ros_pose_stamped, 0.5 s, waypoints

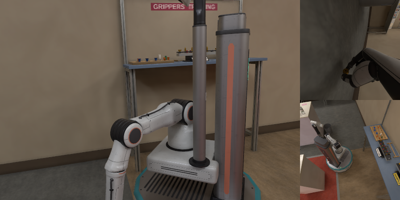R 424 340 58, 37 -69 -62, 86 50 -5, 4, tips 35 48 177, 31 89 181, 8 57 91, -14 54 84, -30 54 77. Base. Camera -241 1014 934, 41 -88 -21, -91 -41 -5
pose: {position: {x: 0.4244, y: 0.3402, z: 0.0581}, orientation: {x: 0.438, y: 0.785, z: -0.236, w: 0.369}}
gripper: {position: 0.0039}
thumb: {thumb_x: 0.0349, thumb_y: 0.0477, thumb_z: 0.1766}
index: {index_x: 0.0312, index_y: 0.0892, index_z: 0.1812}
middle: {middle_x: 0.0077, middle_y: 0.0568, middle_z: 0.0912}
ring: {ring_x: -0.0141, ring_y: 0.0538, ring_z: 0.0838}
little: {little_x: -0.0304, little_y: 0.0536, little_z: 0.0771}
base: {forward: 0.0000, left: 0.0000, turn_left: 0.000}

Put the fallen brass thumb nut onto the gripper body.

pose: {position: {x: 0.4606, y: 0.3103, z: 0.1953}, orientation: {x: 0.556, y: 0.754, z: -0.323, w: 0.134}}
gripper: {position: 0.0000}
thumb: {thumb_x: 0.0352, thumb_y: 0.0554, thumb_z: 0.1744}
index: {index_x: 0.0304, index_y: 0.0797, index_z: 0.1789}
middle: {middle_x: 0.0077, middle_y: 0.0563, middle_z: 0.0916}
ring: {ring_x: -0.0144, ring_y: 0.0539, ring_z: 0.0830}
little: {little_x: -0.0300, little_y: 0.0535, little_z: 0.0773}
